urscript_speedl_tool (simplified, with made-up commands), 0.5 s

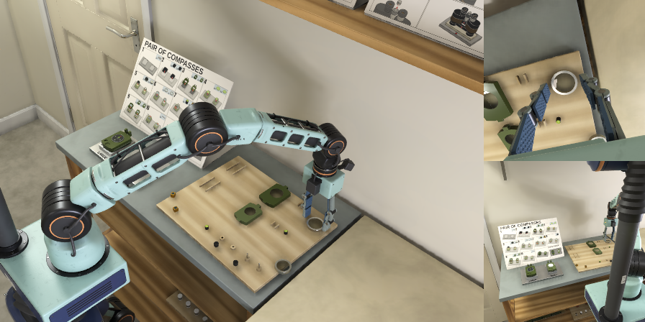R 237 1100 1038, 0 100 0, 69 0 -72, 61. Base. Camera 1147, 1 65 76, 100 -2 0

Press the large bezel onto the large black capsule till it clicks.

speedl(in_tool([0.000, -0.001, 0.022, 0.00, 0.00, 0.00]), a=5)
rq_move(143)
set_base([0.000, 0.000, 0.000])
